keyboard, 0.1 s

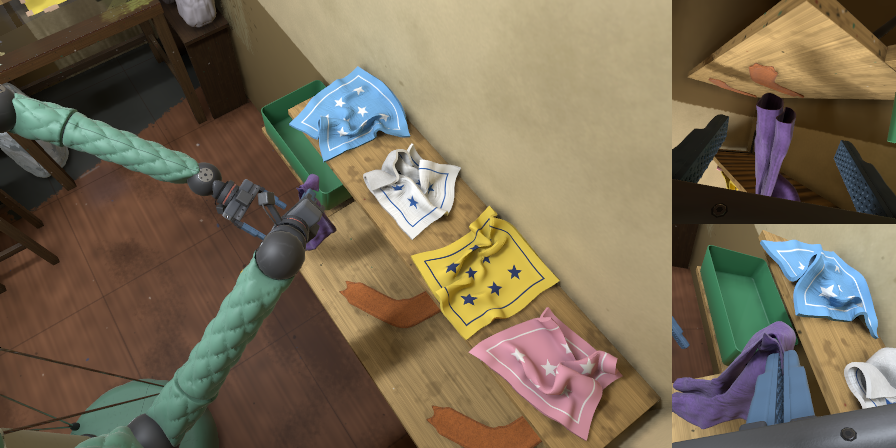R -75 917 509, 19 49 85, 67 -70 25, 3. L -191 1167 574, 83 40 -39, 43 0 90, 94. Base. Camera 2079, -2 90 43, 100 2 0

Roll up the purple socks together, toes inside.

R> x3 L> d2 r2 s5 q3 l1 z2
